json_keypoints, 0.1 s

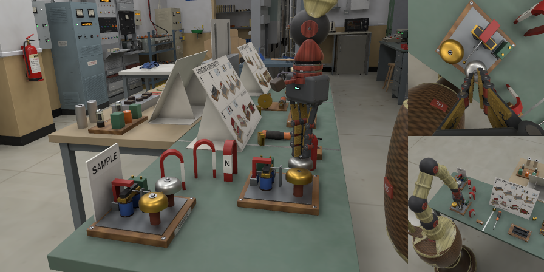R 387 -29 100, 1 0 -100, 61 -79 1, 7. Base. Camera 444 798 400, 21 -93 -31, -98 -20 -5
{"arm": {"points": [386.1, -29.1, 219.8, 378.6, -18.5, 99.8, 395.3, -40.1, 99.9]}, "base": [0.0, 0.0, 0.000]}

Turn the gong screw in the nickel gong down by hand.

{"arm": {"points": [385.0, -26.3, 220.4, 383.0, -16.8, 100.4, 388.2, -36.1, 100.4]}, "base": [0.1, 0.2, 0.000]}
